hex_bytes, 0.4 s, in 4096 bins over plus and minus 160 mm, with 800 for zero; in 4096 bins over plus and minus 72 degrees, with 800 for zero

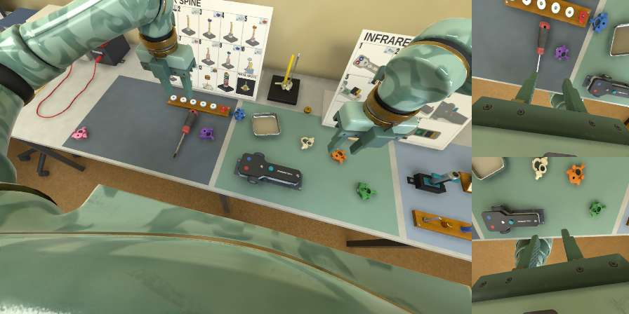R 244 357 202, 0 100 0, 100 0 -8, 40. L -150 353 369, 0 100 0, 96 0 -26, 46. Base. Camera 1362, 0 90 45, 100 0 0

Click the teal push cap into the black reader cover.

done
